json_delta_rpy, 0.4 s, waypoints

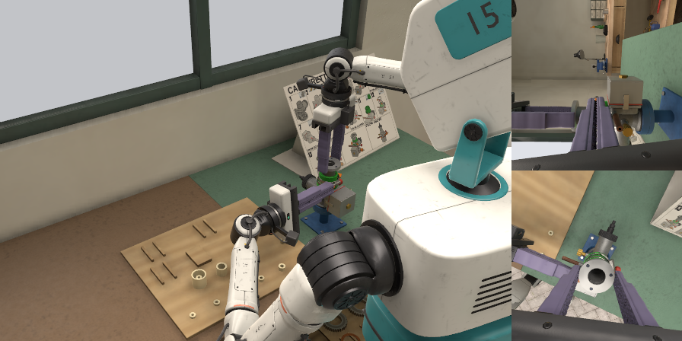R 544 -24 197, 0 0 -100, 55 -83 0, 57. L 500 0 149, 31 -95 1, -14 -5 -99, 3. Base. Camera -437 557 914, 78 -30 -55, -36 -93 1

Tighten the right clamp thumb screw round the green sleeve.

{"right": {"position": {"x": 0.7, "y": -0.2, "z": 0.3}, "rotation": {"roll": 0.1, "pitch": -0.1, "yaw": -0.1}, "grip": 0.37}, "left": {"position": {"x": 3.2, "y": 0.2, "z": -0.4}, "rotation": {"roll": -0.8, "pitch": 3.0, "yaw": -0.9}, "grip": 0.00}, "base": {"forward": 0.1, "left": -0.1, "turn_left": 0.0}}
